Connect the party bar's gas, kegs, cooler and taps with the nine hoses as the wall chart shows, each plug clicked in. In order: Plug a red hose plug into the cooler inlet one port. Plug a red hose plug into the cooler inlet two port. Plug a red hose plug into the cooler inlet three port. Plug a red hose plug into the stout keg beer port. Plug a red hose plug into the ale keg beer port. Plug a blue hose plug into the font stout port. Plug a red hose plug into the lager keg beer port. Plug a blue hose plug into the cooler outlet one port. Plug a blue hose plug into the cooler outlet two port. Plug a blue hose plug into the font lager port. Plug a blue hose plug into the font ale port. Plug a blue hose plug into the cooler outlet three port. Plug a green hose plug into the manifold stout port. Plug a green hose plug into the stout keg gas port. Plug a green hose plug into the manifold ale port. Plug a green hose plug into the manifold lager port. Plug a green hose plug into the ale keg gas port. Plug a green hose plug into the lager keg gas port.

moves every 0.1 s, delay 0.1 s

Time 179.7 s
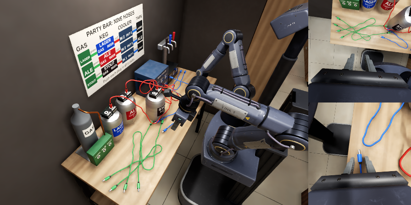C543 R579737503486591460405500533031e618613517 L523649376477597512546500589031e605604333

R500506500
R500506500
R501505499
R501503499
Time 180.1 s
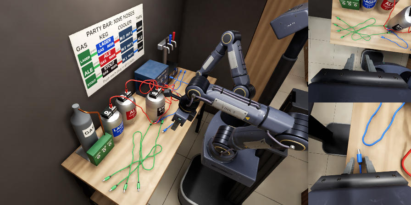C543 R579740503486591460405500533031e617615519 L523649376477597512546500589031e605604333

hold
hold
R501499500500500500469
hold
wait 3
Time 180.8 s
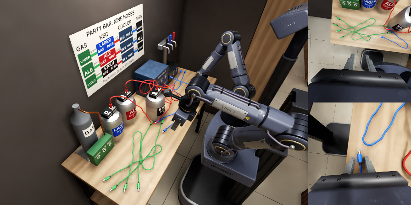C543 R579740503486591460405500533025e617615519 L523649376477597512546500589031e605604333

hold
hold
hold
R500490500
R500479500500501500500
